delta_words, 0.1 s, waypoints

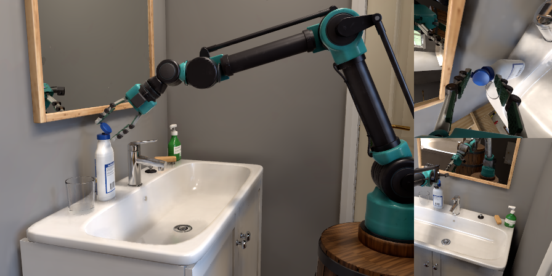R -302 162 1173, -76 65 2, 65 76 -2, 58. Camera 1228, 0 16 99, 100 0 0

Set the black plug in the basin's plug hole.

R left 2 up 2 tipright 11
